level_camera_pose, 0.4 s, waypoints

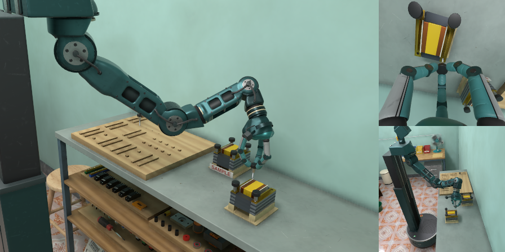R 239 527 1051, 1 100 -5, -50 5 86, 18, tips 0 -18 152, 17 10 152, -13 8 152. Base. Camera 665, 2 36 93, 100 -5 0
R560632513501600495450505586018t500500500i500500500m500500500 B500500500

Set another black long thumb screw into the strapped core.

R559634513504600496404505527004t500513494i483488490m516491491
